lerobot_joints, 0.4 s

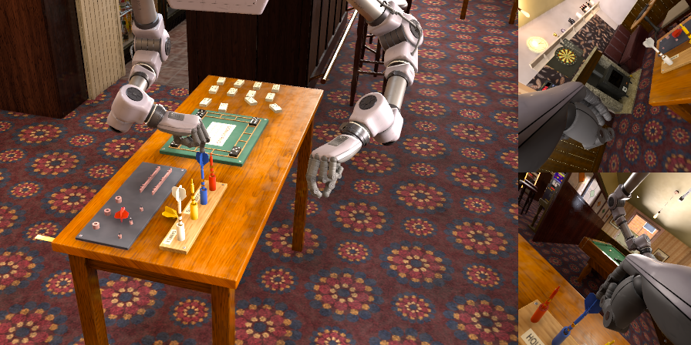R joints -31 1 109 -120 90 75, 154 -27 179, -5 39 -92, -13 91 39, 0, tips 21 44 80, 21 49 125, 5 44 74, -11 40 66, -27 37 59. L joints -34 46 104 -76 25 83, 350 301 213, 43 -6 -90, -55 78 -31, 12, tips 15 -33 124, 22 -61 125, 5 -60 125, -11 -40 66, -27 -38 59. Torso joints 657. Base. Camera 1472 305 940, -85 -11 -52, -15 99 2
{"right_j1.pos": -31.4, "right_j2.pos": 1.0, "right_j3.pos": 109.0, "right_j4.pos": -119.9, "right_j5.pos": 90.4, "right_j6.pos": 75.1, "right_grip.pos": 0, "right_thumb_x.pos": 21.2, "right_thumb_y.pos": 44.3, "right_thumb_z.pos": 80.2, "right_index_x.pos": 20.5, "right_index_y.pos": 48.7, "right_index_z.pos": 125.0, "right_middle_x.pos": 5.0, "right_middle_y.pos": 43.6, "right_middle_z.pos": 74.4, "right_ring_x.pos": -11.3, "right_ring_y.pos": 40.2, "right_ring_z.pos": 65.8, "right_little_x.pos": -27.0, "right_little_y.pos": 37.2, "right_little_z.pos": 59.3, "left_j1.pos": -33.7, "left_j2.pos": 45.6, "left_j3.pos": 104.2, "left_j4.pos": -76.5, "left_j5.pos": 25.2, "left_j6.pos": 83.5, "left_grip.pos": 13, "left_thumb_x.pos": 14.9, "left_thumb_y.pos": -33.4, "left_thumb_z.pos": 124.1, "left_index_x.pos": 21.7, "left_index_y.pos": -60.8, "left_index_z.pos": 125.5, "left_middle_x.pos": 5.0, "left_middle_y.pos": -60.5, "left_middle_z.pos": 125.2, "left_ring_x.pos": -11.3, "left_ring_y.pos": -40.1, "left_ring_z.pos": 65.8, "left_little_x.pos": -27.1, "left_little_y.pos": -37.6, "left_little_z.pos": 59.2, "t1.pos": 656.8, "forward.pos": 0.0, "left.pos": 0.0, "turn_left.pos": 0.0}

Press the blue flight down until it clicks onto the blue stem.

{"right_j1.pos": -31.0, "right_j2.pos": 1.2, "right_j3.pos": 107.1, "right_j4.pos": -119.9, "right_j5.pos": 89.6, "right_j6.pos": 74.0, "right_grip.pos": 0, "right_thumb_x.pos": 20.6, "right_thumb_y.pos": 44.6, "right_thumb_z.pos": 80.1, "right_index_x.pos": 20.8, "right_index_y.pos": 46.9, "right_index_z.pos": 125.0, "right_middle_x.pos": 5.0, "right_middle_y.pos": 43.6, "right_middle_z.pos": 74.7, "right_ring_x.pos": -11.3, "right_ring_y.pos": 40.2, "right_ring_z.pos": 65.7, "right_little_x.pos": -26.9, "right_little_y.pos": 37.3, "right_little_z.pos": 59.2, "left_j1.pos": -33.8, "left_j2.pos": 45.7, "left_j3.pos": 104.3, "left_j4.pos": -76.4, "left_j5.pos": 25.2, "left_j6.pos": 83.5, "left_grip.pos": 13, "left_thumb_x.pos": 15.0, "left_thumb_y.pos": -33.2, "left_thumb_z.pos": 124.1, "left_index_x.pos": 21.3, "left_index_y.pos": -60.0, "left_index_z.pos": 125.5, "left_middle_x.pos": 5.0, "left_middle_y.pos": -60.5, "left_middle_z.pos": 125.2, "left_ring_x.pos": -11.5, "left_ring_y.pos": -40.1, "left_ring_z.pos": 65.9, "left_little_x.pos": -27.4, "left_little_y.pos": -38.0, "left_little_z.pos": 59.5, "t1.pos": 656.4, "forward.pos": -0.2, "left.pos": 0.2, "turn_left.pos": 0.0}
